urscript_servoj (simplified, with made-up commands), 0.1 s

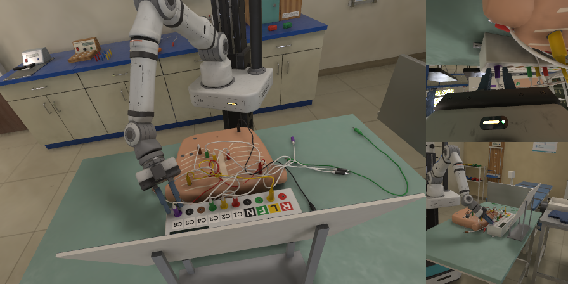R joints -2 49 98 96 38 -136, 721 163 870, 46 63 -63, -80 60 1, 24. Torso joints 499. Base. Camera 992 486 1374, -67 -41 -62, -42 90 -14
servoj([-0.0422, 0.8602, 1.7112, 1.6830, 0.6555, -2.3706])
rq_move(199)
set_torso([0.499])
set_base([0.000, 0.000, 0.0000])

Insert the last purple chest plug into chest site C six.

servoj([-0.0283, 0.8301, 1.7397, 1.6576, 0.6530, -2.3610])
set_base([0.000, 0.000, 0.0002])
